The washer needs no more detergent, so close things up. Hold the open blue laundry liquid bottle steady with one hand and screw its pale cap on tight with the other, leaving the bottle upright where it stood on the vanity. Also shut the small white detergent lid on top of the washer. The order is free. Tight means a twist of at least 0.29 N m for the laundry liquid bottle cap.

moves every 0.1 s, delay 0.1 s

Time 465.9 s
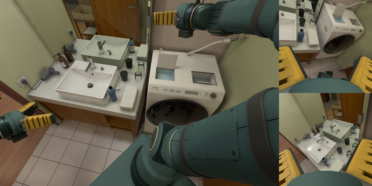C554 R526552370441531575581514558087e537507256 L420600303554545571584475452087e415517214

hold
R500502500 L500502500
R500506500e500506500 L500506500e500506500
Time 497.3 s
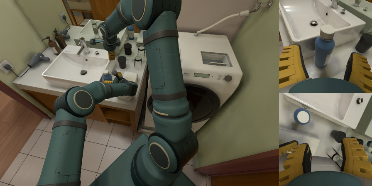C554 R458621411478592534468460586054e512532336 L459655390435534568573500569073e451587302

done
